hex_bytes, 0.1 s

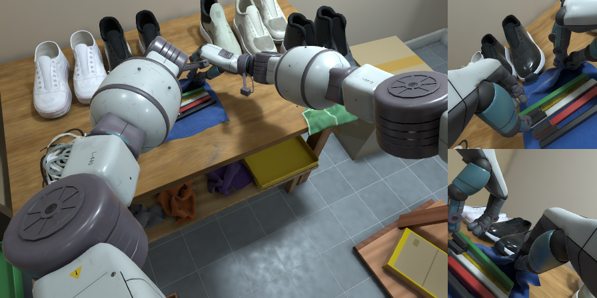R -88 678 747, -62 76 19, -65 -64 41, 0, tips 21 47 155, 30 62 155, 6 60 155. L -176 673 642, -8 100 -3, 47 1 -88, 26, tips 21 -35 153, 30 -82 155, 6 -81 155. Base. Camera 1495, 1 83 56, 100 -1 0

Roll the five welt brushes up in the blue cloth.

800800800800800800FFF8008008008008008008008008007FF7FE7F7800800800C6B800800800800800800800800800800800800
